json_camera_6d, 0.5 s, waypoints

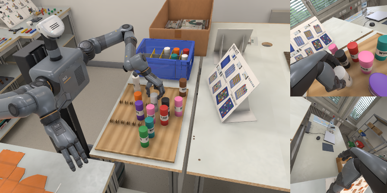R -249 195 848, 8 77 64, 63 46 -63, 96, tips 17 -13 122, 29 106 123, 6 107 125, -18 107 121. L 52 -4 1382, -6 86 51, -97 -17 17, 38, tips 17 -19 124, 26 -74 125, 6 -73 125, -13 -40 65. Camera 1895, -8 -77 -63
{"right": {"position": [-0.249, 0.195, 0.848], "rotation": [0.771, -0.453, 0.449, 0.633, 0.457, -0.626], "gripper": 0.096, "thumb": [0.017, -0.013, 0.122], "index": [0.029, 0.106, 0.123], "middle": [0.006, 0.107, 0.125], "ring": [-0.018, 0.107, 0.121]}, "left": {"position": [0.052, -0.004, 1.382], "rotation": [-0.229, 0.486, -0.844, -0.972, -0.165, 0.168], "gripper": 0.038, "thumb": [0.017, -0.019, 0.124], "index": [0.026, -0.074, 0.125], "middle": [0.006, -0.073, 0.125], "ring": [-0.013, -0.040, 0.065]}}

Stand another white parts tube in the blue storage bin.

{"right": {"position": [-0.250, 0.196, 0.848], "rotation": [0.771, -0.452, 0.449, 0.632, 0.457, -0.626], "gripper": 0.096, "thumb": [0.017, -0.013, 0.122], "index": [0.029, 0.106, 0.124], "middle": [0.006, 0.107, 0.125], "ring": [-0.018, 0.107, 0.121]}, "left": {"position": [0.048, -0.065, 1.347], "rotation": [-0.230, 0.489, -0.841, -0.971, -0.169, 0.167], "gripper": 0.023, "thumb": [0.019, -0.039, 0.119], "index": [0.025, -0.062, 0.123], "middle": [0.006, -0.062, 0.122], "ring": [-0.013, -0.040, 0.059]}}
